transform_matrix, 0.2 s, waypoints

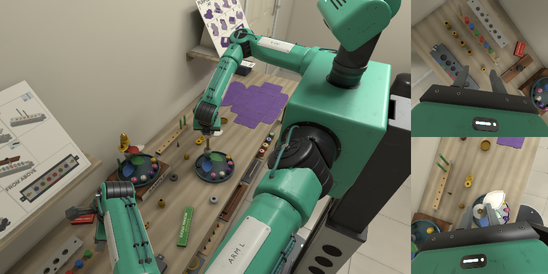R 491 -84 219, 21 -45 -87, -90 -43 0, 32. L 514 515 254, 33 27 -90, 65 -76 1, 51. Base. Camera 72 670 975, 37 -64 -67, -87 -49 0
right matrix: 0.373 -0.903 0.212 0.491 -0.782 -0.429 -0.452 -0.084 0.499 0.003 -0.866 0.219; gripper: 0.032
left matrix: 0.684 0.652 0.328 0.514 0.591 -0.758 0.274 0.515 0.427 0.006 -0.904 0.254; gripper: 0.051
base: 0.000 0.000 0.000

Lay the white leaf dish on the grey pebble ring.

right matrix: 0.373 -0.903 0.211 0.491 -0.783 -0.429 -0.451 -0.085 0.498 0.003 -0.867 0.208; gripper: 0.000
left matrix: 0.684 0.652 0.328 0.514 0.591 -0.758 0.275 0.515 0.428 0.005 -0.904 0.254
